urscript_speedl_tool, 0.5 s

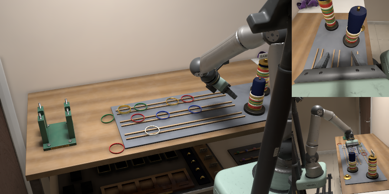R 339 755 1228, 64 71 31, 43 0 -90, 72. Camera 856, -1 53 85, 100 2 0

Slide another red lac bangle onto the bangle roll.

speedl(in_tool([-0.127, -0.172, -0.073, 0.16, -0.01, -0.16]), a=5)
rq_move(87)
